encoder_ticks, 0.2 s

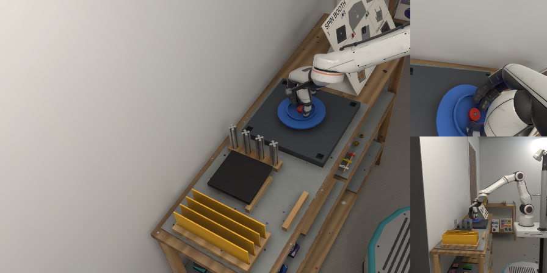R joints -17 10 111 -57 54 68, 626 69 87, -2 0 -100, 77 -63 -2, 37, tips 20 39 177, 33 100 178, 9 94 178, -14 57 93, -31 56 84. Torso joints 455. Base. Camera 158 1031 1159, 47 -48 -74, -81 -57 -15
1858,2164,3306,1396,2665,2827,37,20,39,177,33,100,178,9,94,178,-14,57,93,-31,56,84,455,0,0,2048

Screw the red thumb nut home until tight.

1901,2119,3361,1490,2498,2671,35,22,39,177,33,96,178,9,94,178,-14,57,93,-30,56,84,455,0,0,2048
